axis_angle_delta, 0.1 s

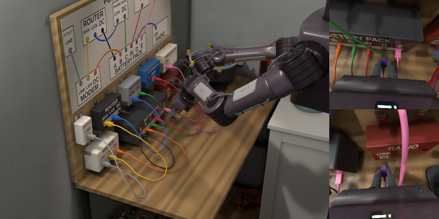R 723 -165 60, 57 9 -82, 15 -99 0, 16. L 658 -2 62, 56 9 -82, 15 -99 0, 16. Base. Camera -270 1429 1085, 48 -72 -50, -83 -55 -1

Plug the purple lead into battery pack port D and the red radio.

right position: 0.3 -0.1 0.1; gripper: 0.0
left position: 0.2 0.1 0.0; gripper: 0.0
base: 0.0 0.0 0.0
